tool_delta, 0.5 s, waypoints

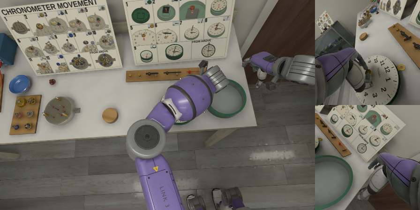R 305 674 344, 0 100 0, -36 0 93, 56, tips 15 -2 125, 15 95 125, 6 44 74, -10 40 66. L 28 735 251, 0 100 0, 97 0 25, 6, tips 18 -31 107, 18 -60 108, 6 -45 63, -10 -42 56. Base. Camera 777, -7 94 32, 100 8 0

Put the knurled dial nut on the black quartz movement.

R500500500500500500499i500501500m500500499r500500500 L500500511500500500494t500495497i501506497m500500500r500500500 B500500500
